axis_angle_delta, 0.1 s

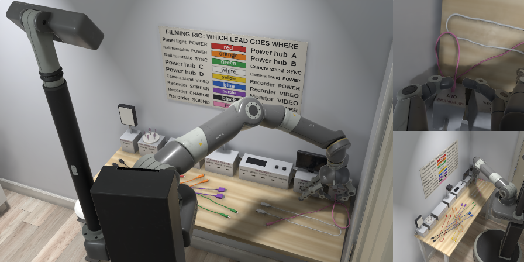R 457 -600 61, -3 -8 -100, 13 99 -9, 16, tips 0 -22 157, 30 124 157, 0 18 160, -30 124 157. Base. Camera -810 -318 1312, 79 16 -59, 16 -99 -6

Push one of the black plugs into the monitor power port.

position: -0.1 3.9 1.6; rotation: 0.19 -0.04 0.98 2.9; gripper: 1.6; thumb: 0.0 0.1 0.0; index: 0.0 0.1 -0.1; middle: 0.0 0.0 0.0; ring: 0.0 0.1 0.0
base: 0.0 0.0 0.0
